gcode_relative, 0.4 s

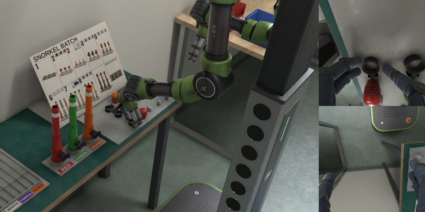R 334 -260 947, 0 0 -100, 0 100 0, 126, tips 0 -75 146, 12 74 147, -12 74 147. L 372 162 785, -9 -21 -97, 97 -22 -4, 36, tips 0 27 145, 12 -26 146, -12 -26 146. Base. Camera -468 1309 1984, 42 -67 -62, -80 -60 10

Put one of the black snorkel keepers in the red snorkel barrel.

T2 G91 G1 X0.1 Y0.4 Z0.8 A0.0 B0.0 C0.0 S27.0
T2 M100 (thumb) 0.0 -5.2 0.1
T2 M100 (index) 0.0 4.2 0.2
T2 M100 (middle) 0.0 4.4 -0.1
